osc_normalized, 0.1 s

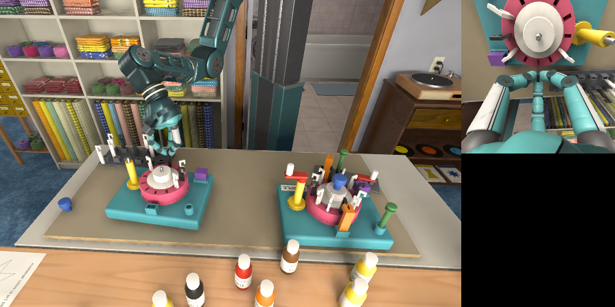R 440 236 142, 0 -1 -100, 39 -92 1, 1, tips 0 -9 152, 8 5 152, -7 4 152. Base. Camera 570 830 559, -39 -70 -59, -87 49 0

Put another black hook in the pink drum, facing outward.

[0.000, 0.000, -0.015, 0.000, 0.000, 0.000, 1.00, 0.000, -0.013, 0.005, 0.012, 0.013, 0.009, -0.012, 0.009, 0.006, 0.000, 0.000, 0.000]
